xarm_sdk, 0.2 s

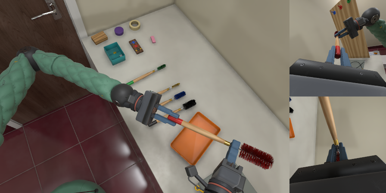R 819 -9 404, 84 52 -13, 0 24 97, 10. L 713 146 367, 53 -82 21, -62 -54 -57, 17. Camera 529 38 927, 22 36 -91, 89 -45 4
right.set_servo_cartesian([818.7, -9.2, 404.1, 97.6, 12.0, 123.2])
right.set_gripper_position(80)
left.set_servo_cartesian([712.5, 146.0, 367.1, -70.0, -52.9, -163.6])
left.set_gripper_position(132)

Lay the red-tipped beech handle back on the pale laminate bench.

right.set_servo_cartesian([819.5, -9.4, 405.1, 87.3, 11.9, 123.3])
right.set_gripper_position(0)
left.set_servo_cartesian([713.6, 147.0, 366.9, -56.3, -67.9, -179.0])
left.set_gripper_position(0)
